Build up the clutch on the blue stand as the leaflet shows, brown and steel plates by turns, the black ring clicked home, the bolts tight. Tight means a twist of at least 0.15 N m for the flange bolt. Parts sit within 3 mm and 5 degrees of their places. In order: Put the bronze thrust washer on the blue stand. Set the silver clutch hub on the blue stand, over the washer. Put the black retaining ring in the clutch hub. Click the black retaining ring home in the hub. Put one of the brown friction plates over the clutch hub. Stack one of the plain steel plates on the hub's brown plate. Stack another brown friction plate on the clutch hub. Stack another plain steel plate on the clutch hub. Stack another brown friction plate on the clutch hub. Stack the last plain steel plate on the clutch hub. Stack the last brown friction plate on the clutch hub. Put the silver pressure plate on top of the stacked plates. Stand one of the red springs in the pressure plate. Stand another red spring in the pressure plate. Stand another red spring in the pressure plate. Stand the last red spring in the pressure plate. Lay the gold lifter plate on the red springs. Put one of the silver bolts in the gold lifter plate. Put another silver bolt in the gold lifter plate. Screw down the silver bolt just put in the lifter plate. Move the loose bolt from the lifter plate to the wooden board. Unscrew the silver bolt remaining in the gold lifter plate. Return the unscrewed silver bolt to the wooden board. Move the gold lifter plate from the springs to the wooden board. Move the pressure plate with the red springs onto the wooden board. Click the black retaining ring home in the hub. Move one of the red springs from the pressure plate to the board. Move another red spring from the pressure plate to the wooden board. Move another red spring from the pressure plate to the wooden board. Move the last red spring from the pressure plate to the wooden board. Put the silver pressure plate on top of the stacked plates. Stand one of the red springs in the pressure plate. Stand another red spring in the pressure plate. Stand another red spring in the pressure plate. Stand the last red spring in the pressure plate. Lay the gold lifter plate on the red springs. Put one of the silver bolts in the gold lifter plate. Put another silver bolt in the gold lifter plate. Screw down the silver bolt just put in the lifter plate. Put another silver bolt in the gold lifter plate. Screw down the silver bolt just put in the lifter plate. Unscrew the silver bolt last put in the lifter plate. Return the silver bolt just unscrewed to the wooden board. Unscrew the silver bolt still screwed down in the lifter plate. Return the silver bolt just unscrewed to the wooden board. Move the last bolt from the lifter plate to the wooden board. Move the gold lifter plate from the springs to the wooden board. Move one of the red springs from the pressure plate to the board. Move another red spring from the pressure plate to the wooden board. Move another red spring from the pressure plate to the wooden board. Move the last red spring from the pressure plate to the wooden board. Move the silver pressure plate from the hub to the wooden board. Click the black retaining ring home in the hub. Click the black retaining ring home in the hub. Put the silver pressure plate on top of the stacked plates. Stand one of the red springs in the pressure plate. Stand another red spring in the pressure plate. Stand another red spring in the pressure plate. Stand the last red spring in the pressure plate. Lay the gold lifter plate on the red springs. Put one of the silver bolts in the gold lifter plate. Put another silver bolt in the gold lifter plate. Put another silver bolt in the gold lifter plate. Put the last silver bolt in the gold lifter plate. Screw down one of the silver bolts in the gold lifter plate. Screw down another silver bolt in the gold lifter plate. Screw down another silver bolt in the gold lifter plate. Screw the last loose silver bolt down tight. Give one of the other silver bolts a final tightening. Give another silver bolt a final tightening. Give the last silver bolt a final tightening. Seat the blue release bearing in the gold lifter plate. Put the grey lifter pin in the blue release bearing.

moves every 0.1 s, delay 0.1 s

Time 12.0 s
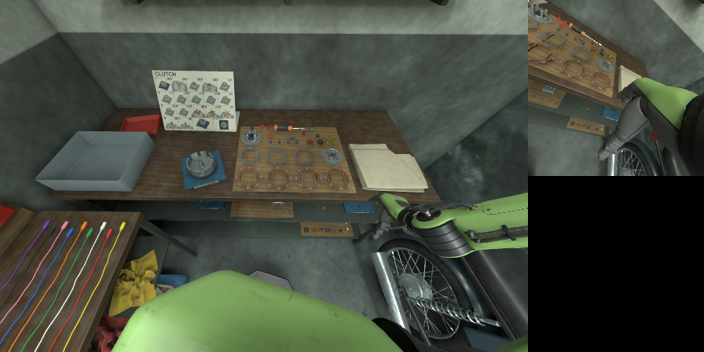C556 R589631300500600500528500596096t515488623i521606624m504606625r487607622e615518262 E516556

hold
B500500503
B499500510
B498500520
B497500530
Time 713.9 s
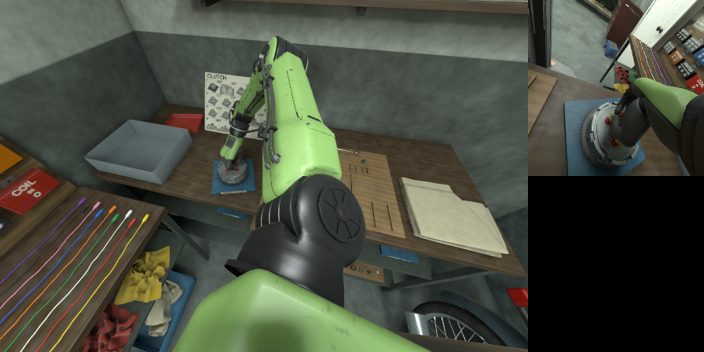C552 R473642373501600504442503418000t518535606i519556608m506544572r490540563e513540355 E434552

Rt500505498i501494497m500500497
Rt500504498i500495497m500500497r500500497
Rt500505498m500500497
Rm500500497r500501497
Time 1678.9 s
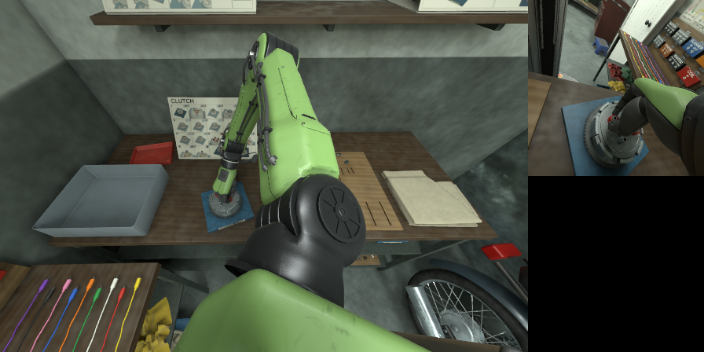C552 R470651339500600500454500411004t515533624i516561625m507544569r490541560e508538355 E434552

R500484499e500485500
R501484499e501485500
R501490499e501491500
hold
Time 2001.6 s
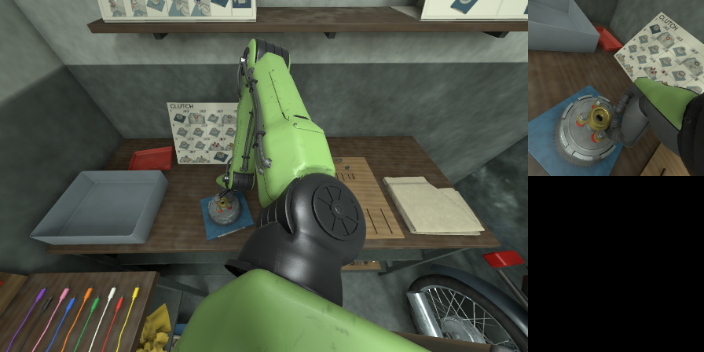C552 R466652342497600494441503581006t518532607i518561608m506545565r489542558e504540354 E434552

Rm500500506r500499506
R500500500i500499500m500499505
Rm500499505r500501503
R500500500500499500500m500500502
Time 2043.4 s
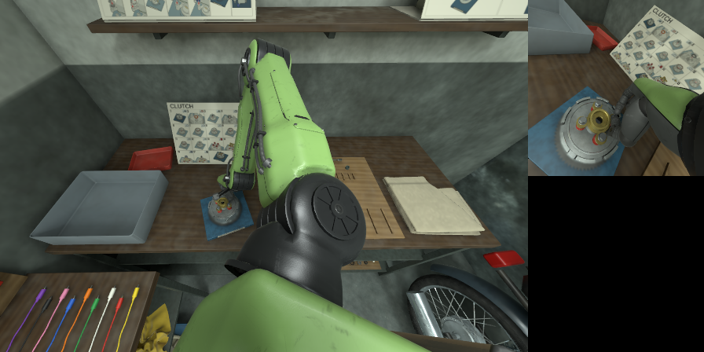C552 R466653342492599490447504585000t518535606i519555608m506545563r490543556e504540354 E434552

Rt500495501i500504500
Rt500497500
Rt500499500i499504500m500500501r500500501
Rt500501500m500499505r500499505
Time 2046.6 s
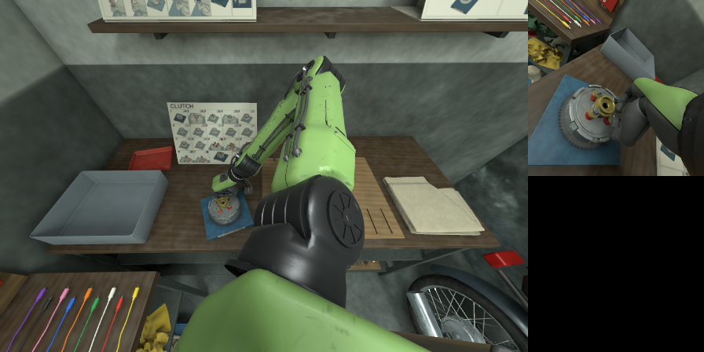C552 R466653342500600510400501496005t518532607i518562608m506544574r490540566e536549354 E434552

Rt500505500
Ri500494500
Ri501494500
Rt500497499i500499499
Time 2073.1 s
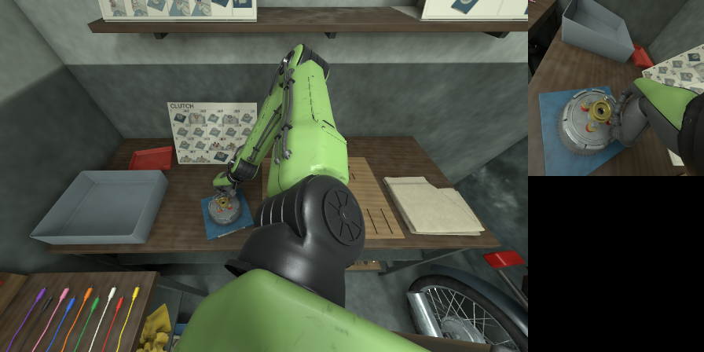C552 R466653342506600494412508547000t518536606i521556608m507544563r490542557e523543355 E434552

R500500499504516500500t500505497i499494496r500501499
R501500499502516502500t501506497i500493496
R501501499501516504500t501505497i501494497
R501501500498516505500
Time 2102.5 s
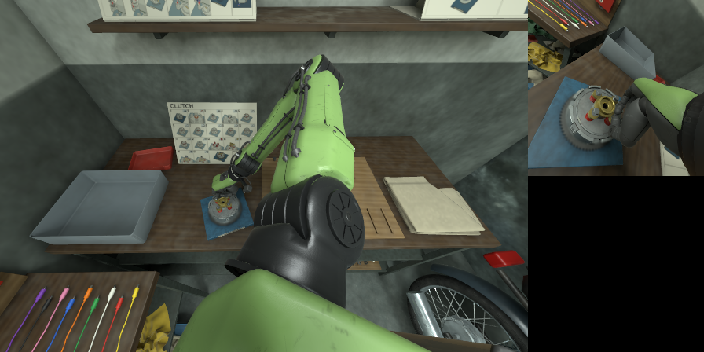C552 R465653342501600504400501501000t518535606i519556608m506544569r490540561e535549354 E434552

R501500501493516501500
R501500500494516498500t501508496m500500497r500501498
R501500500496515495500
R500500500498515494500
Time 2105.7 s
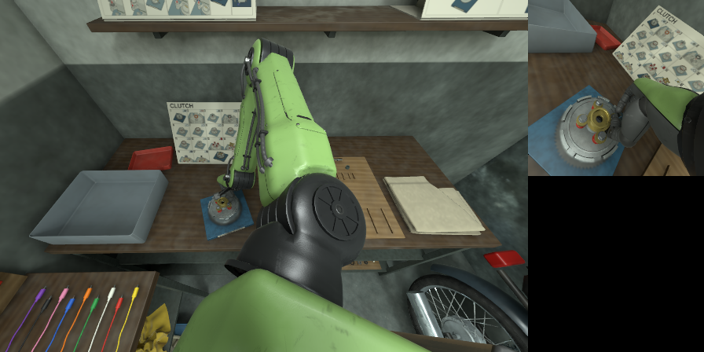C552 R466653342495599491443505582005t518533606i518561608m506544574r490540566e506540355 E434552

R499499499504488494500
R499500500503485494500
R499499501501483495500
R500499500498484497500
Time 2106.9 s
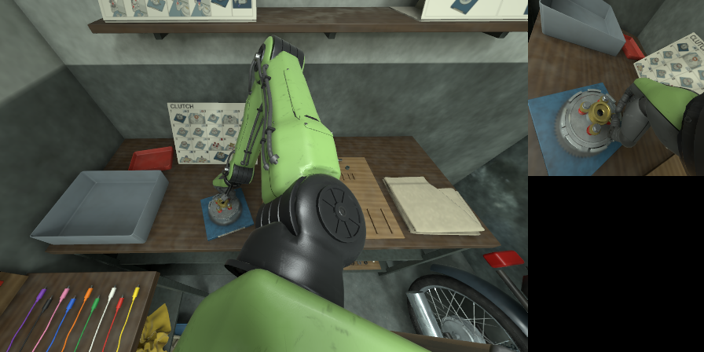C552 R466653342508600496419509558005t518533606i518561608m506544574r490540566e511540355 E434552

R499497500500500502500
R500495500500500503500
hold
hold
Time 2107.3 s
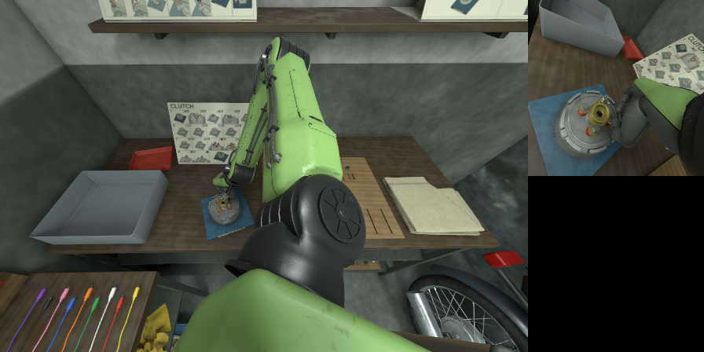C552 R466652342506600496419507558005t518533606i518561608m506544574r490540566e516541355 E434552

hold
R498500499
hold
hold
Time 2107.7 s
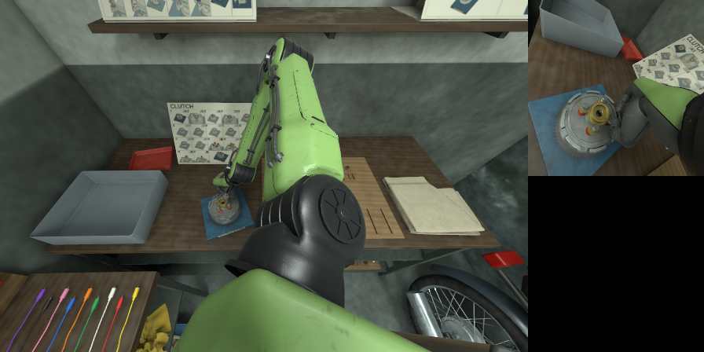C552 R466652342505600496419507558005t518533606i518561608m506544574r490540566e516541355 E434552

hold
hold
R500501500e503503500
R500503500e503505500
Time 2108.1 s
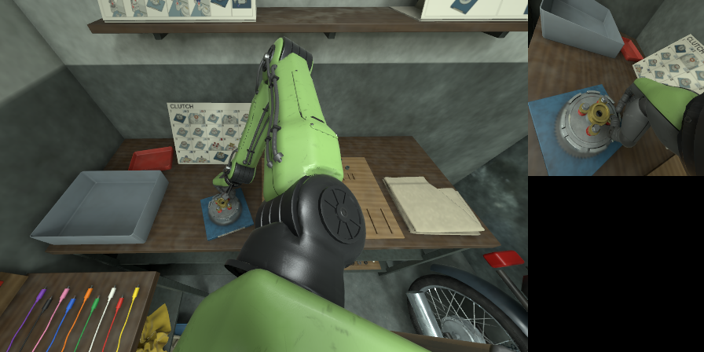C552 R466652342505600496419507558005t518533606i518561608m506544574r490540566e516541355 E434552

R500504500e501505500
Re500503500
hold
hold
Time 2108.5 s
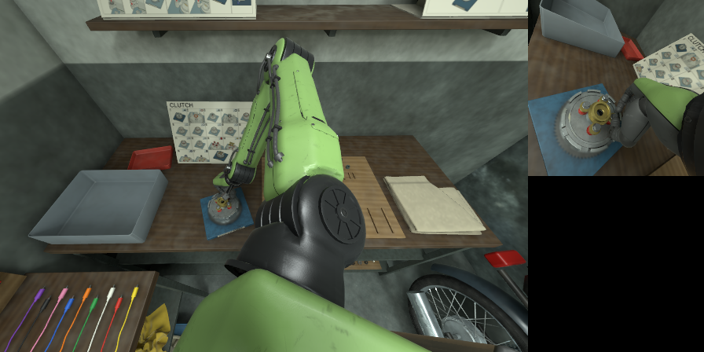C552 R466652342505600496419506558005t518533606i518561608m506544574r490540566e517541355 E434552

R500500500500499500500
R500500500499493501500
R500500500498486503500
R501500499500483504500
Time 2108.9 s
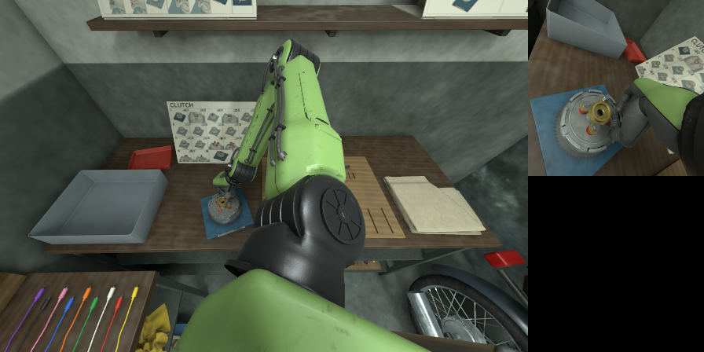C552 R466652342505600496415506552005t518533606i518561608m506544574r490540566e520542355 E434552

R501500499503483504500
R499500499505483503500
R498500499506483501500
R498500499507483499500
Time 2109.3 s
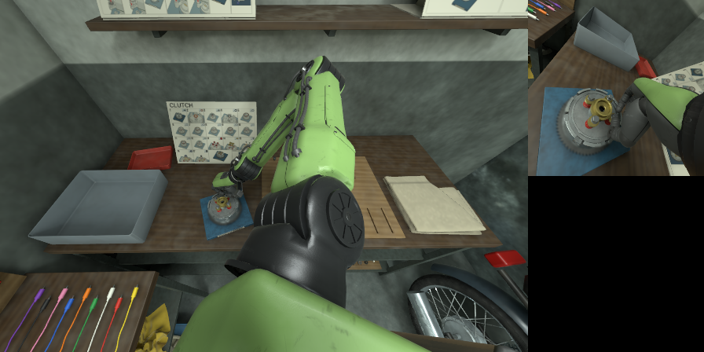C552 R466652342500600501404500528005t518533606i518561608m506544574r490540566e535549354 E434552

R499500499508483498500
R499500499508483498500
R500500498507485498500
R500500499504491499500
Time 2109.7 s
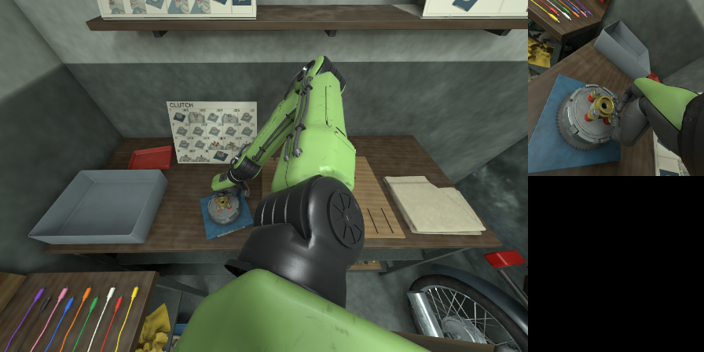C552 R465651342501599513400501503005t518533606i518561608m506544574r490540566e536549354 E434552

hold
hold
Rt499504501i500496500
Ri500495500
Rt500504500i501495500
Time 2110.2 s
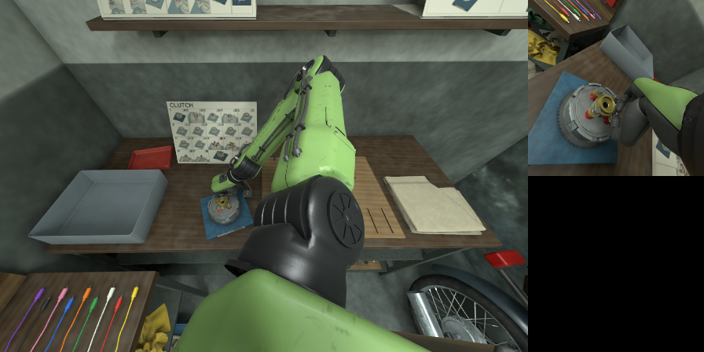C552 R465652342501599515400501498004t518533606i518561608m506544574r490540566e535549354 E434552

Ri501495500
Rt501497500i501495500
Rt500498499i500498499
Rt500502498i500497497m500500499r500500498
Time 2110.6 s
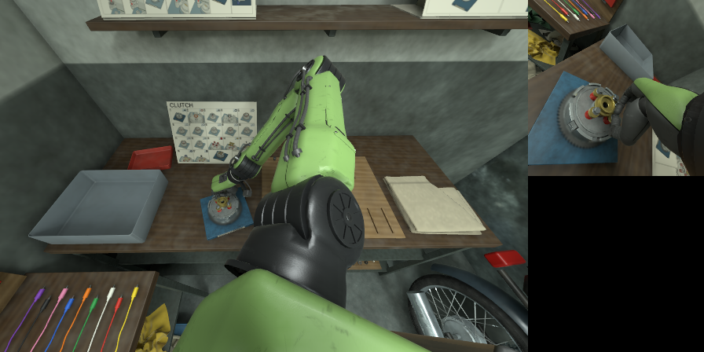C552 R465652342501599515400501498000t517535607i519556609m506544574r490540566e535549354 E434552

Rt501506496i501494495m500500497r500500497
Rt501507497r500500497
R500500499t501508497i502492496m500500497r500500497
Rm500500497r500500497
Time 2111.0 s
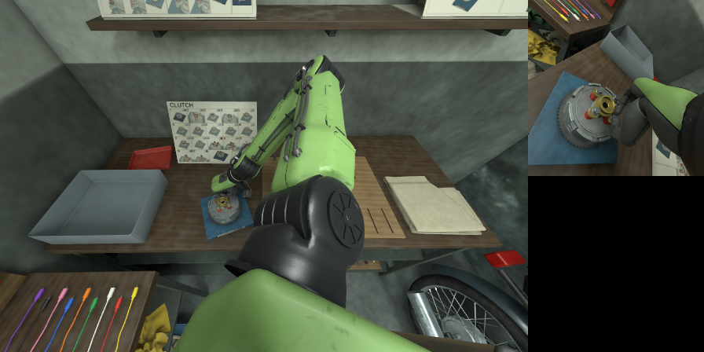C552 R465652342501599515400502498000t518535606i519556608m506544572r490540563e535549354 E434552

Rm500500497r500500497
Rm500500497r500500497
R500501499497506501500m500500497r500501497
R500501500494512501500
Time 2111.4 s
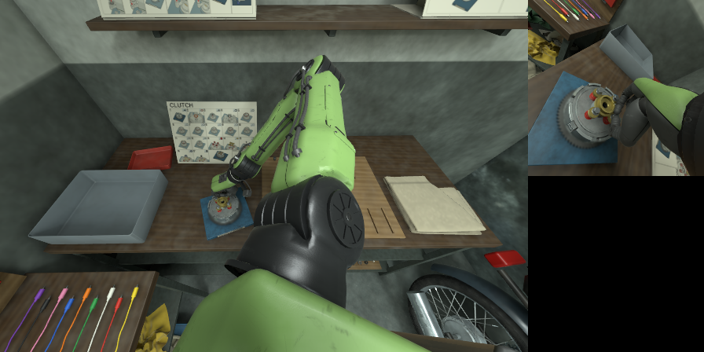C552 R465651342501599515400501498000t518535606i520555608m506544568r490540560e535548354 E434552

R501500500493515502500i500492495m500500497r500501498
R501500500492516502500
R501500500492517502500
R501500501493516501500m500501498r500501499
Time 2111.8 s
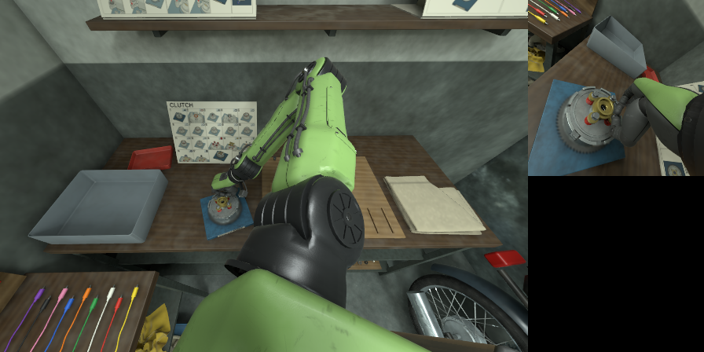C552 R465652342501600505402500519000t517535606i519555608m507544565r490541557e536549353 E434552

R501500501494516498500
R501500500496516496500
R500500500499516496500
R500500500501516496500
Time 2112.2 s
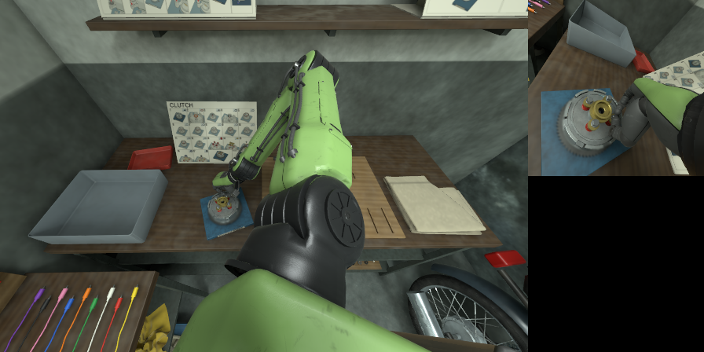C552 R466652342503600496409504542000t517535607i519555608m507545563r490542556e529546355 E434552

R501500500502516497500
R501500499503516499500
R501500499503516501500
R501500499502516503500
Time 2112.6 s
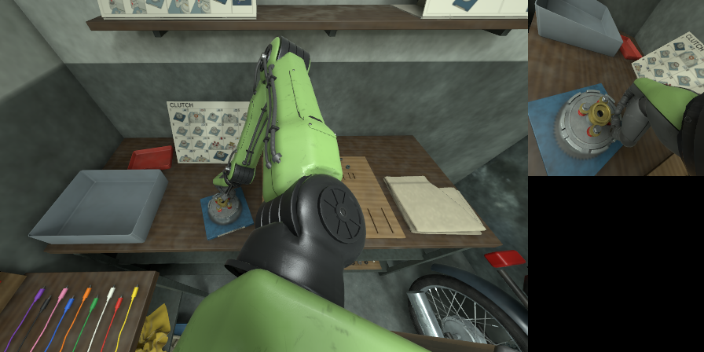C552 R466652342505600497422506563000t517535607i519555608m507545563r490542556e512540355 E434552

R501501499499516505500
R502501500496515506500t501506497i501494497r500501500
R502501500497509504500t500502499i500498499
Rt500499500i500501500r500499500
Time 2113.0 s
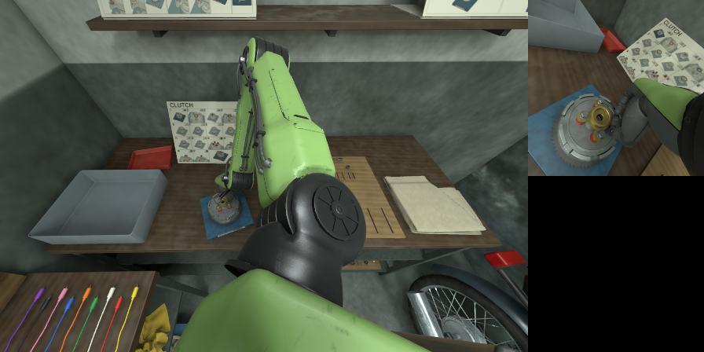C552 R466652342498600496439502579000t517535607i519555608m507545563r490542556e504540354 E434552

Rt500497500i500502500r500499500
Rt500496500i500504500
hold
Rt500499500i499504500m500499503r500499502
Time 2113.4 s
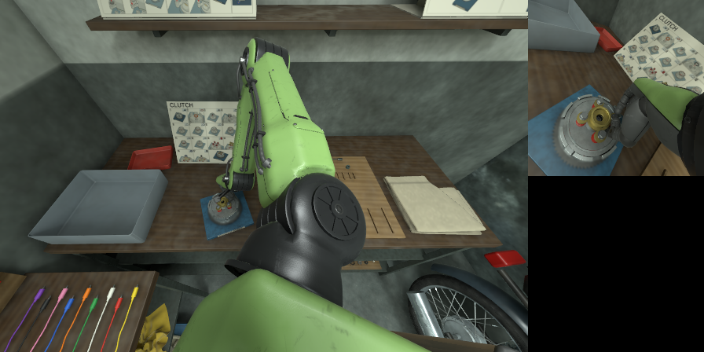C552 R466652342497600495441502581003t517533606i519558608m507545563r490542556e504540354 E434552

Rm500499507r500499505
Rt500501500m500498507r500499505
Rm500499507r500499506
Rm500500505r500499505
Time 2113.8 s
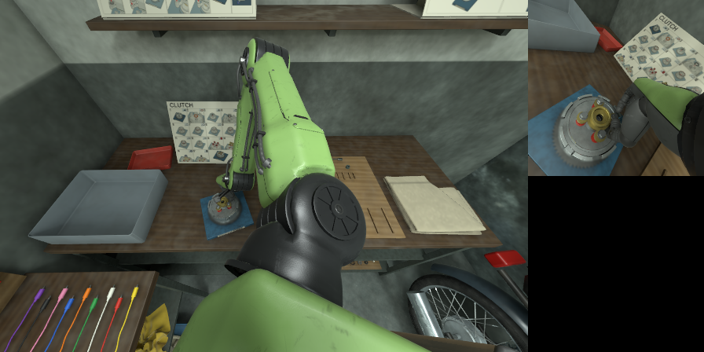C552 R466652342497600495441502581005t517532606i518561608m507543569r490541560e504540354 E434552

Rr500500504
hold
R500500500500499500500
R499499499502494497500m500500501
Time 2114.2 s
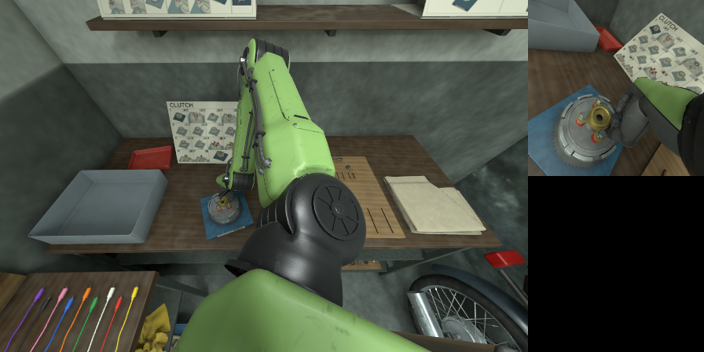C552 R466652342497600495441502581005t517533606i518562608m507543573r490540566e504540354 E434552

R499499499503487495500
R499499499502484495500
R499500500499484496500
R499500501498484498500
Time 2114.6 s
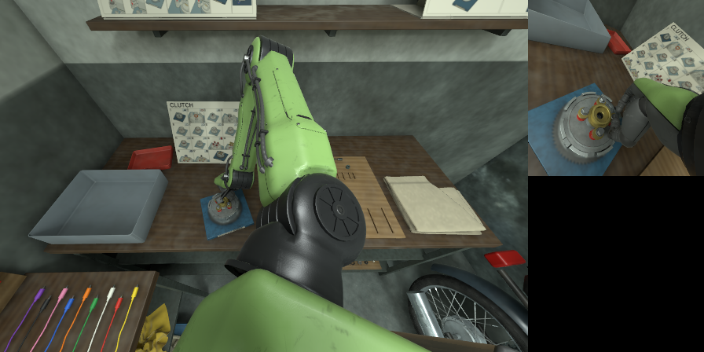C552 R466652342503600498429504570005t517533606i518562608m507543574r490540566e507539355 E434552

R499500501497484500500
R500500500497484502500
R500500499498484504500
R500499499501484505500
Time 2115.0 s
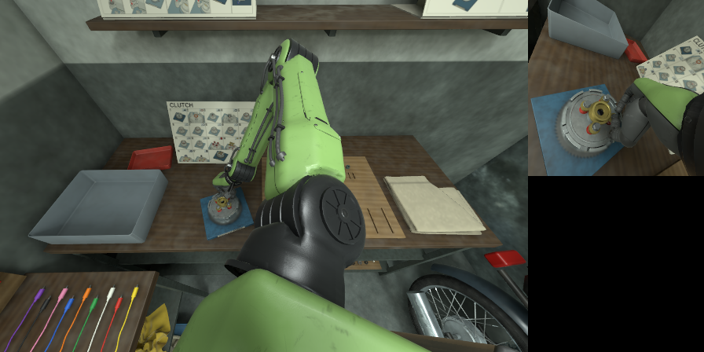C552 R466652342505600495414507551005t517533606i518562608m507543574r490540566e522542355 E434552

R499499499504484505500
R499500499505484502500
R499500499507484500500
R499500499507484499500
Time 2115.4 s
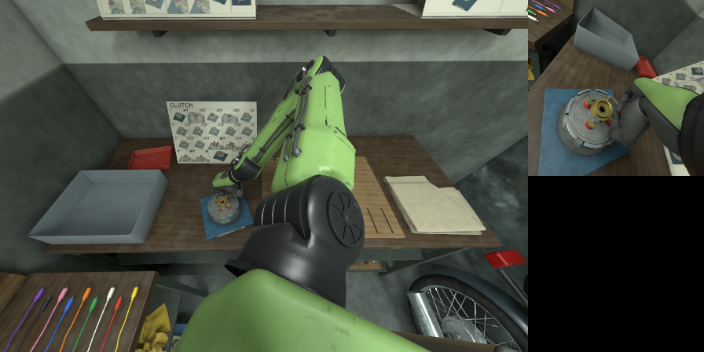C552 R465652342500600499404500529005t517533606i518562608m507543574r490540566e535549354 E434552

R499500499507485498500
R500500499507485498500
R500500499507486498500
R500500499504491499500
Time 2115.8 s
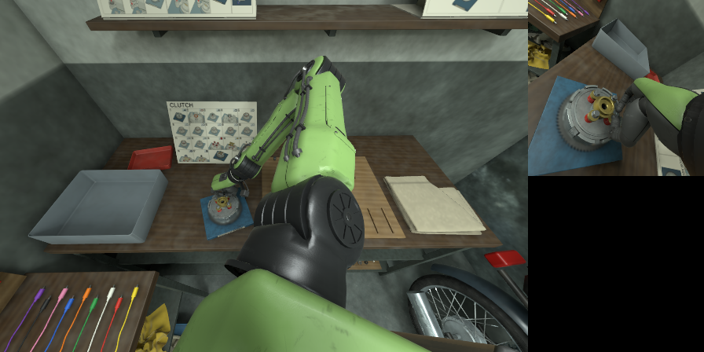C552 R465652342501599511400501506005t517533606i518562608m507543574r490540566e535549354 E434552

hold
hold
R500499500500500500500t500504500i500495499
Rt500505500i501494500
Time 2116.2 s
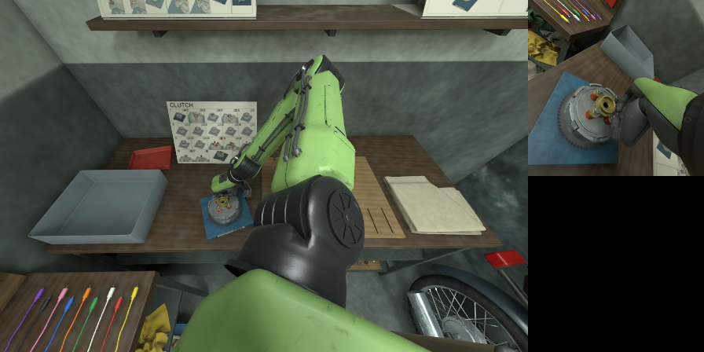C552 R465652342501599514400502498005t517533606i518562608m507543574r490540566e535548354 E434552

hold
Rt501500500i500495500
Rt500497499i500499499
Rt501501498i501496497m500500499r500500499
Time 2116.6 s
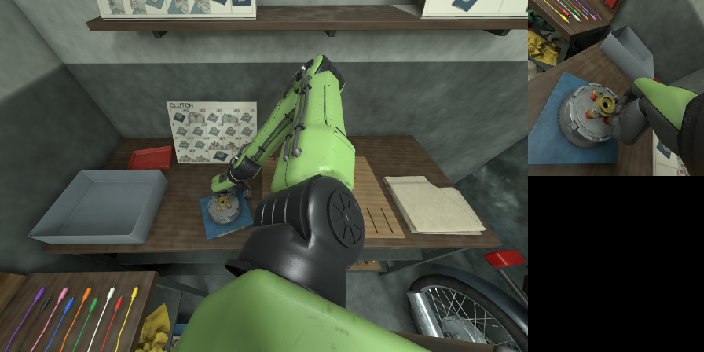C552 R465652342501599514400502498000t517535607i518556609m507543574r490540566e535548354 E434552

Rt500504497i501494496m500500497r500500497
Rt501507497i502493496
Rm500500497r500500497
Rt501507497i502491496m500500497r500500497
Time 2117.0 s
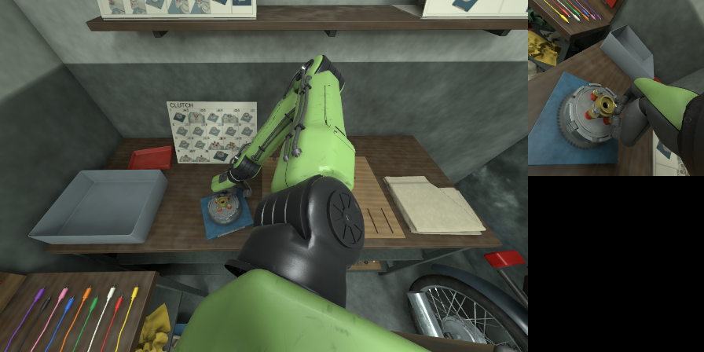C552 R465652342501599515400502498000t518535606i519556608m507543571r490540563e535548354 E434552

R500500499500501500500m500500497
R500500499497506501500m500500497r500500497
R500501500494512502500i500492495m500500497
R501501500493515502500m500500497r500501497
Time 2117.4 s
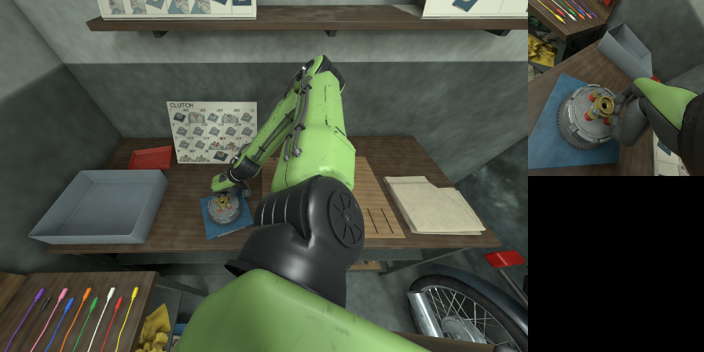C552 R465652342501599511400501504000t518535606i520555608m507543568r490541560e535548354 E434552

R501501500493516501500
R501501501493516501500t501508496m500500497r500501498
R501500501493516501500
R502500501494516499500m500501498r500501499
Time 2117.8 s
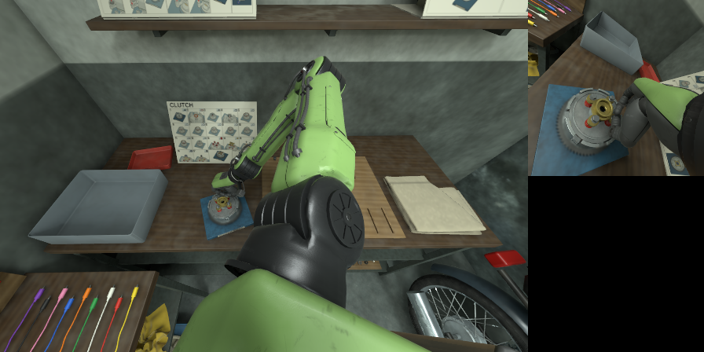C552 R465651342500600500404500527000t517535606i519555608m507543564r490542557e536549354 E434552

R501500501496515497500
R501500500498515496500
R500501500500516496500
R501500500502516497500t501505497i501494497m500501500r500501499
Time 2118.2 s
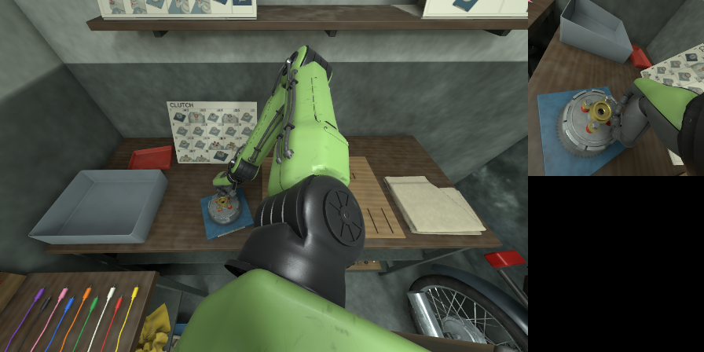C552 R466652342504600495413506548000t518535606i519555608m507544563r490542556e527544355 E434552

R501500499503516499500t501506497
R501500499503516501500
R501501499503515502500t501505498i500495498
R502501499500515504500t501506497i500495497
